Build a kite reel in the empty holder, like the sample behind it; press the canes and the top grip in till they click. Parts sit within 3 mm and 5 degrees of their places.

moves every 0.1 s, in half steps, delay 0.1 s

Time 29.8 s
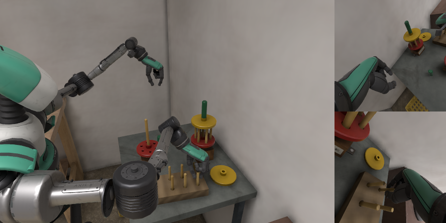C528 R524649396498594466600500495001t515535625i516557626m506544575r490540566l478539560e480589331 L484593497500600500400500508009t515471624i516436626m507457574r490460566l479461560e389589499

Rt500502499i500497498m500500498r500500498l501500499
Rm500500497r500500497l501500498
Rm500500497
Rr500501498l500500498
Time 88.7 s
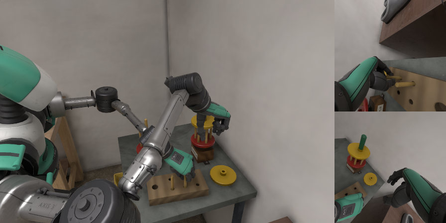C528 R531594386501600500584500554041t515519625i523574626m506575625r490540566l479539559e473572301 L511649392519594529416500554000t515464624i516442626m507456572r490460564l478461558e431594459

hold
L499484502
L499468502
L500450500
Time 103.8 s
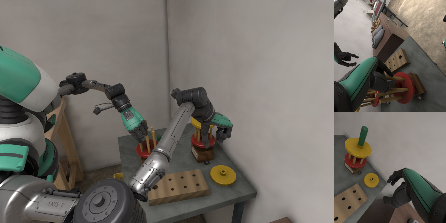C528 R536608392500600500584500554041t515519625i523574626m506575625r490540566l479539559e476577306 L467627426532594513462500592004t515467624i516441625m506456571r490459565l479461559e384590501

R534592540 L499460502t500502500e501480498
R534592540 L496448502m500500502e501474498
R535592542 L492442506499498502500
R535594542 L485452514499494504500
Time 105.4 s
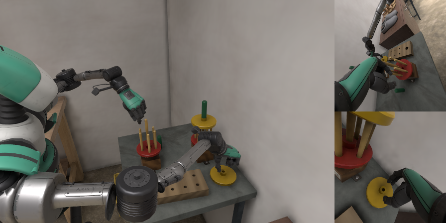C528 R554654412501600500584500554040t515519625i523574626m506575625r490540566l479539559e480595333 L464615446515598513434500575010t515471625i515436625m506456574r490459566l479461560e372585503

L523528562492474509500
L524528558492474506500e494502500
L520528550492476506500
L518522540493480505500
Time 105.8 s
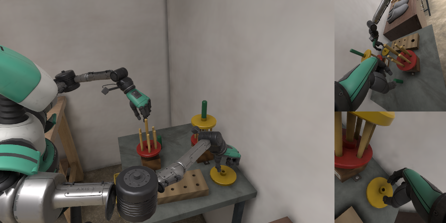C528 R554654412501600500584500554040t515519625i523574626m506575625r490540566l479539559e480596333 L468621458507599509422500562010t515471625i515436625m506456574r490459566l479461560e371587503

L515520534493482505500
L513516530495484503500
L513514527495484503500
L513514525495484503500
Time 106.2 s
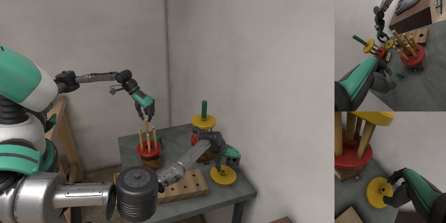C528 R554654412501600500584500554040t515519625i523574626m506575625r490540566l479539559e480596333 L471625465503600505414500551010t515471625i515436625m506456574r490459566l479461560e371588503

L513516525495484503500
L510514522495486503500
L508510518496488502500
L505506510497492500500
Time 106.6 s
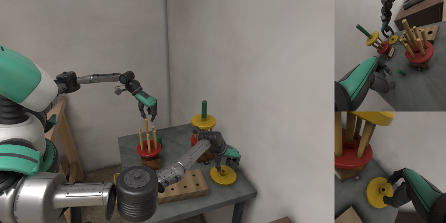C528 R554654412501600500584500554040t515519625i523574626m506575625r490540566l479539559e480596333 L474629470500600500409500541010t515471625i515436625m506456574r490459566l479461560e371589503

hold
hold
L498498499
hold
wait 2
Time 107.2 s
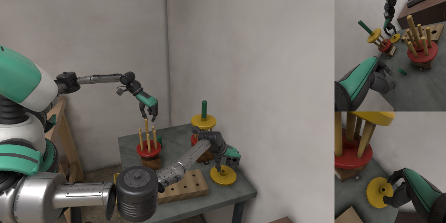C528 R554654412501600500584500554040t515519625i523574626m506575625r490540566l479539559e480596333 L474629471500600500408500539010t515471625i515436625m506456574r490459566l479461560e371589503

R499498502
hold
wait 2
R499510502
R499520502
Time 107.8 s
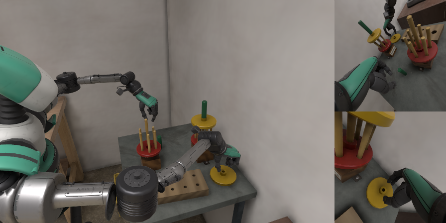C528 R553654412501600500584500554040t515519625i523574626m506575625r490540566l479539559e480595333 L474629471500600500408500539010t515471625i515436625m506456574r490459566l479461560e371589503

R499532504
R500534503502500501500
R499534502
R500526500
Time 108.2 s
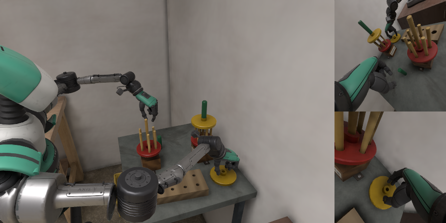C528 R553660413500600500584500554040t515519625i523574626m506575625r490540566l479539559e480598335 L474629471500600500408500539010t515471625i515436625m506456574r490459566l479461560e371589503

hold
R500504500
hold
Rt500506500i500494500m500495500
hold
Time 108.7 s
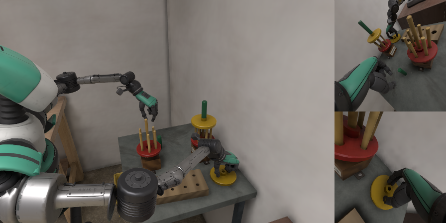C528 R553662413500600500584500554040t515519625i523574626m506575625r490540566l479539559e479599335 L474629471500600500408500539010t515471625i515436625m506456574r490459566l479461560e371589503

Ri500494500m500495500
Rt500506500i500494500m500495500
Rt500506500i500494500m500495500
Rt500507500i500496500m500495500
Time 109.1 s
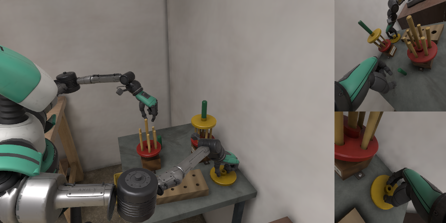C528 R553662413500600500584500554030t515523625i523567626m506568625r490540566l479539559e479599335 L474629471500600500408500539010t515471625i515436625m506456574r490459566l479461560e371589503

Rt500507500i500500499m500495500
Rt500507499m500500499
Rt500508499m500500499
Rt501506499i500498500m500497499
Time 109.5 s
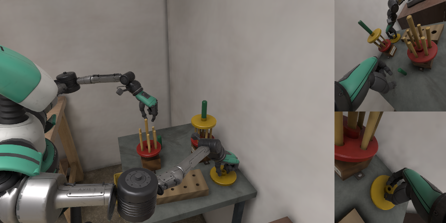C528 R553662413500600500584500554022t515529625i524566625m506566626r490540566l479539559e479599335 L474629471500600500408500539010t515471625i515436625m506456574r490459566l479461560e371589503

Rt501512497i499494499m500492498r500500498l500500499
Rt502519493i499490497m499488496r500500497l500500497
Rt502521493i499489497m499488496r500500497
Rr500500497l501501497
Rr500500497
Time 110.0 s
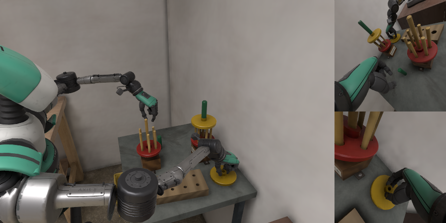C528 R553662413500600500584500554018t514531624i524563625m506564626r490540563l479539557e479600335 L474629471500600500408500539010t515471625i515436625m506456574r490459566l479461560e371589503

Rt503521493r500500497l501501498
Ri498492497r500500497l500500498
hold
Rr500501497l500500498 Lt500504501i500494502m500501504
Lt500516502i501482502m499498520
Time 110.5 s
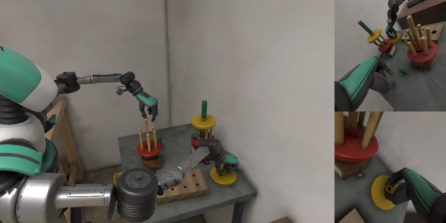C528 R553662413500600500584500554018t514531625i524563625m506564626r490540559l479540554e479600335 L474629471500600500408500539010t515471625i515436625m506456574r490459566l479461560e371589503

Lt500530501i503470501m498477542
Rm500489495r500501499l500501499 Lt500534498i506468498m498451544
Lt500525496i506477496m501447526
Li506489497m502461507
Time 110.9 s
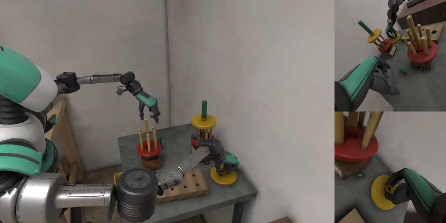C528 R553662413500600500584500554018t514531624i524563625m506564626r490541557l478541552e479600335 L474629471500600500408500539065t515499626i518405627m504434618r490459566l479461560e371589503

Rr499501499 Li503496499m502481500
hold
Lm500497500
hold
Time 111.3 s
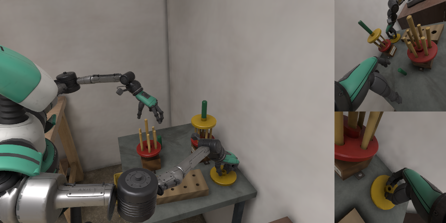C528 R553662413500600500584500554018t515531624i524563625m506564625r490542556l478541551e479600335 L474629471500600500408500539096t515512623i524394624m506394625r490459566l479461560e371589503

R498500499 Lt500493501i500503501m500503500
R497488497 Lt500487501i500508501m500509500
R490472499 Lt500485501i500511501m500512500
R472450502500498500500 Lt500487500i500512500m500512500
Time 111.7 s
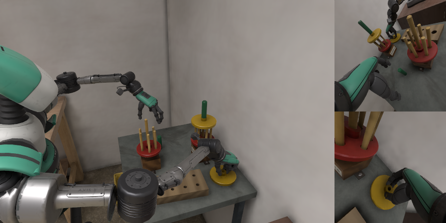C528 R552661413500600500584500554017t516531625i524564625m506563625r490542556l478541551e480598334 L474629471500600500408500539082t515500624i523403626m506402625r490459566l479461560e371589503

R449434503500494500500 Lt500487500i500511500m500512500
R432424505500492500500 Lt500486500i500511500m500512500
R425420507500494500500e501454456 Lt500487500i500511500m500512500
R421420508500494500500 Lt500495500i500511500m500512500
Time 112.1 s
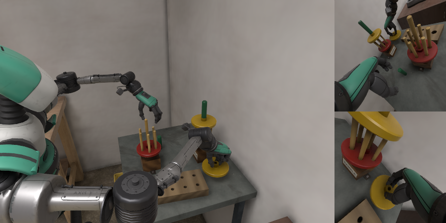C528 R541647414500600500582499557017t516531625i524564625m506563625r490542556l478541551e480591325 L474629471500600500408500539051t515483624i523417626m506418625r490459566l479461560e371589503

R418420508499494502500 Lt500498500i500510500m500505500
R417422510499494502500 Lt500498500i500505500m500505500
R419420511t500521493i498491497m500490496r500501500 Li500504500m500504500
R419420511502494501500 Lt501500500i500502500m500501500
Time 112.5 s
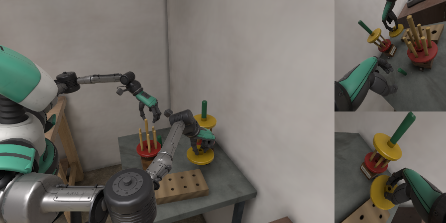C528 R526633416501600500580499560017t516531625i524564625m506563625r490542556l478541551e480585320 L474629471500600500408500539040t515481624i523426626m506425625r490459566l479461560e371589503

R419420511500494503500 Lt501500500m500501500r500500499l500500499
R419422511499494502500 Lt500499500m500501500r500501500l501500500
R417422513499494502500 Lr500500499l500500499
R416422514500494500500 Lr500500501l500500501
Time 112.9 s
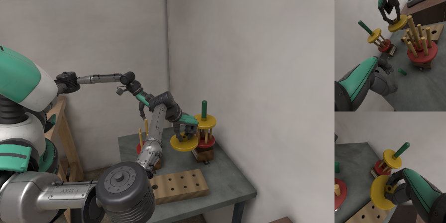C528 R510618418501600500578500563018t515531625i524564625m506564625r490543556l478541551e479579318 L474629471500600500408500539038t515480624i523428626m506427625r490460566l479461559e371589503

R417422513499494502500
R423426512499494502500
R432432515499494502500
R450450512500494500500
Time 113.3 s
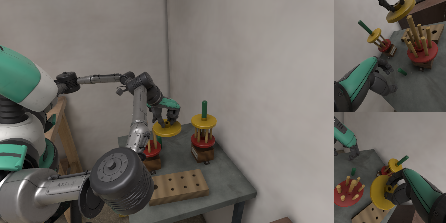C528 R493601421500600500575500566018t515531625i524564625m506564625r490543556l478541551e478570321 L474629471500600500408500539037t515479624i523428626m506428625r490460566l478461560e371589503

R465466509
R483484504
hold
hold
